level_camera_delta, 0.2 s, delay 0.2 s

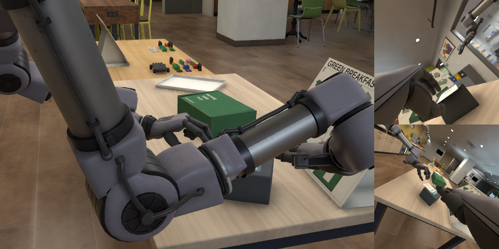R 210 390 690, -6 97 22, -8 -22 97, 29, tips 56 104 74, 30 143 97, 5 154 102, -20 144 98, -44 120 88. L 41 452 1021, 76 62 -20, -60 78 16, 29, tips 15 -25 124, 22 -68 126, 5 -69 125, -11 -40 67, -27 -37 59. Base. Camera 1345, 0 35 94, 100 -1 0

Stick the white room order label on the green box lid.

R500500500500500500499t500500500i500500500m500499501r500501499l500502497 L530511482498498494501t500500500i500500500m500501500r500500500l500500500 B500500500
